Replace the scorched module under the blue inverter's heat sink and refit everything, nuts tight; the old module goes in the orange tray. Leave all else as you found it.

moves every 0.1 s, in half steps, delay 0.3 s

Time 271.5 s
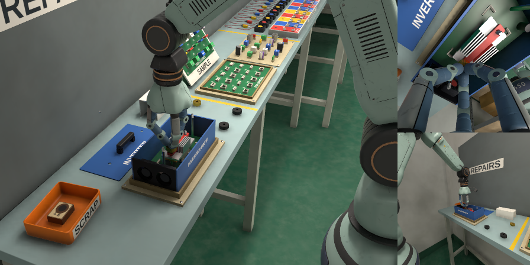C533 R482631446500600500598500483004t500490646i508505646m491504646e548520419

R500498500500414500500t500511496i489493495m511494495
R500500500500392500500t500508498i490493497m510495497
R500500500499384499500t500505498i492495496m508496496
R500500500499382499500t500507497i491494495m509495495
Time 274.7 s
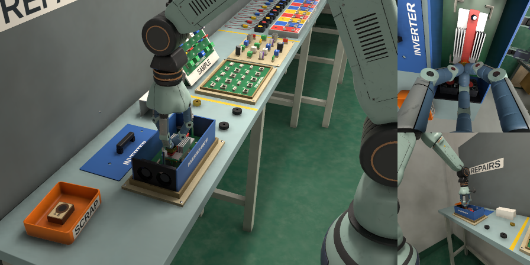C533 R482631446499600501568501427002t500491646i508504646m493505646e548520419

R501518499500620497500t500497502i501501502m497500502
R501518499499622499500
R501518499499622499500t500497502m496500502
R501520499499620499500t500497502i502502502
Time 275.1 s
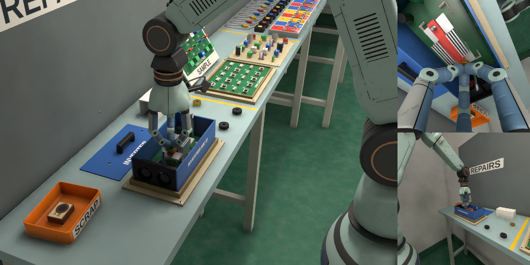C533 R482631446499600500491500400002t500491646i508504646m493505646e548520419

R501520499499622499500
R501520499499620499500t500496502i502503502m496501502
R500520500500620497500m495501502
R499520499501622499500
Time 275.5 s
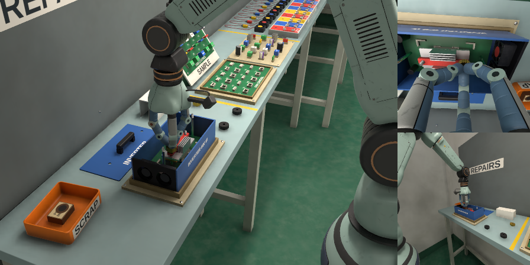C533 R482631446499600500417500444002t500491646i508504646m493504646e548520419

R499520499500622500500t500496503i503504503m495501503
R500520500500620500500m495502503
R500520500500620500500m495502503
R500520500500620500500t500495503m494502503
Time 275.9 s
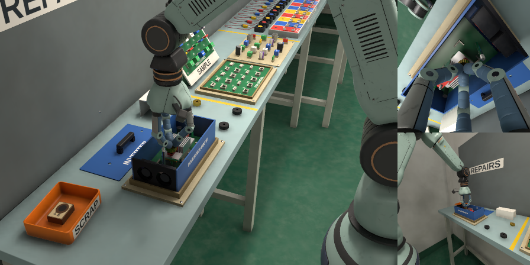C533 R482631446500600500404500529002t500491646i508504646m492504646e548520419

R500520500500622500500i504504503
R500520500501622499500
R500520500501620499500t500494503i505505503
R499520501501620499500m494502503
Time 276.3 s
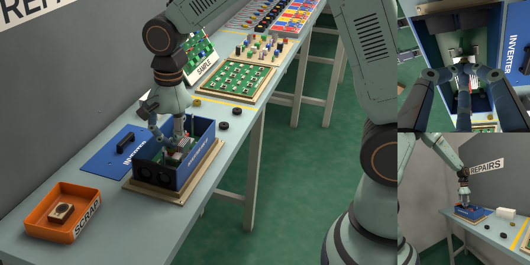C533 R482631446500600500462500592001t500491646i507504646m492504646e548520419

R499520501500622500500
R501520501500622500500t500493503m493503503
R501520501501622499500i506505503
R500520500500618497500
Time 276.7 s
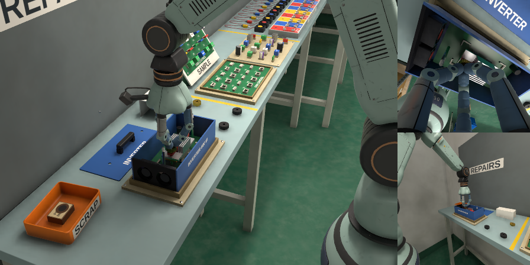C533 R482631446500600500548500588002t500491646i507504646m492504646e548520419

R500520500500602497500
R501520501500578497500t500492503i506505503
R501520501501546499500
Ri507506503
